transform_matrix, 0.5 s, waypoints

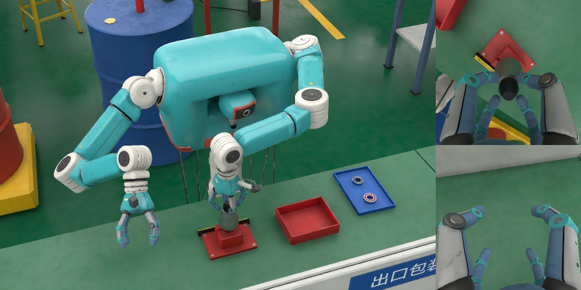R 494 -405 229, 65 -18 -74, -68 -57 -46, 89, tips 0 -51 123, 51 0 123, 0 51 123, -51 0 123. L 398 -129 166, -1 0 -100, 100 -6 -1, 40, tips 0 27 123, 27 0 123, 0 -27 123, -27 0 123. Base. Camera 1435 -474 1304, -73 23 -64, 32 95 -4
right matrix: 0.338 -0.685 0.646 0.494 -0.804 -0.566 -0.179 -0.405 0.488 -0.459 -0.742 0.229; gripper: 0.089; thumb: 0.000 -0.051 0.123; index: 0.051 0.000 0.123; middle: 0.000 0.051 0.123; ring: -0.051 0.000 0.123
left matrix: 0.056 0.998 -0.008 0.398 0.998 -0.056 -0.002 -0.129 -0.003 -0.007 -1.000 0.166; gripper: 0.040; thumb: 0.000 0.027 0.123; index: 0.027 0.000 0.123; middle: 0.000 -0.027 0.123; ring: -0.027 0.000 0.123
base: 0.000 0.000 0.000

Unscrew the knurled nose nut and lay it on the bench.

right matrix: 0.338 -0.685 0.646 0.494 -0.804 -0.566 -0.180 -0.405 0.489 -0.458 -0.742 0.229; gripper: 0.090; middle: 0.000 0.052 0.123; ring: -0.052 0.000 0.123
left matrix: 0.902 0.431 -0.004 0.399 0.431 -0.902 -0.001 -0.129 -0.003 -0.001 -1.000 0.166; gripper: 0.041
